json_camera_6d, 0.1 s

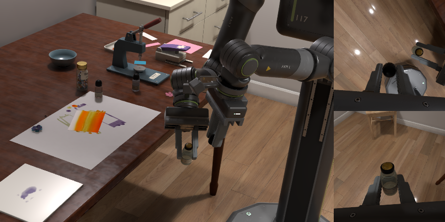R 51 109 1378, 0 92 -39, -99 -4 -10, 27. L 110 61 1253, -21 82 54, -30 -58 76, 24. Camera 912, 6 -88 -48
{"right": {"position": [0.051, 0.109, 1.378], "rotation": [0.104, -0.391, -0.914, -0.995, -0.041, -0.095], "gripper": 0.027}, "left": {"position": [0.110, 0.061, 1.253], "rotation": [-0.932, 0.000, -0.363, -0.297, -0.575, 0.762], "gripper": 0.024}}

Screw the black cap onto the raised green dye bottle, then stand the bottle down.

{"right": {"position": [0.075, 0.121, 1.333], "rotation": [0.174, -0.492, -0.853, -0.985, -0.104, -0.141], "gripper": 0.024}, "left": {"position": [0.110, 0.061, 1.253], "rotation": [-0.932, 0.000, -0.363, -0.297, -0.575, 0.762], "gripper": 0.019}}
